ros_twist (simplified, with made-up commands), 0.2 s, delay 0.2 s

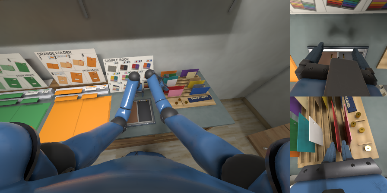R 655 -148 100, 11 -66 -74, -99 -17 0, 22. L 596 105 63, 8 2 -100, -1 -100 -2, 94. Base. Camera 103 4 731, 58 3 -81, 6 -100 0

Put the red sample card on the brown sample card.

right_twist: {linear: {x: -0.003, y: 0.000, z: 0.002}, angular: {x: 0.00, y: 0.00, z: 0.00}}
right_gripper: {position: 0.000}
left_twist: {linear: {x: 0.000, y: 0.000, z: 0.000}, angular: {x: 0.00, y: 0.00, z: 0.00}}
left_gripper: {position: 0.094}
cmd_vel: {linear: {x: 0.000, y: 0.000}, angular: {z: 0.00}}
